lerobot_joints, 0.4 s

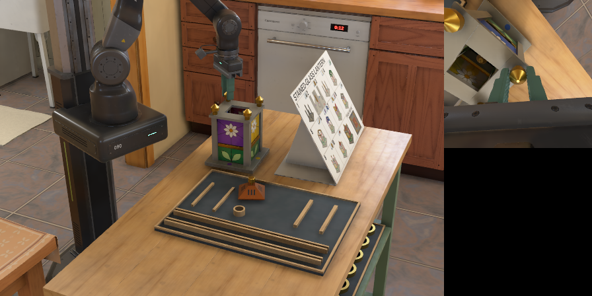R joints -58 26 111 0 43 166, 300 266 195, 0 0 -100, -96 29 0, 24. Torso joints 487. Base. Camera 1669 -990 958, -66 59 -46, 67 74 -1
{"j1.pos": -58.4, "j2.pos": 26.0, "j3.pos": 111.0, "j4.pos": -0.1, "j5.pos": 43.1, "j6.pos": 165.6, "grip.pos": 22, "t1.pos": 487.2, "forward.pos": 0.0, "left.pos": 0.0, "turn_left.pos": 0.0}

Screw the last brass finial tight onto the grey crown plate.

{"j1.pos": -58.3, "j2.pos": 26.2, "j3.pos": 110.8, "j4.pos": -0.1, "j5.pos": 43.2, "j6.pos": 165.8, "grip.pos": 35, "t1.pos": 487.1, "forward.pos": -0.1, "left.pos": 0.2, "turn_left.pos": 0.0}
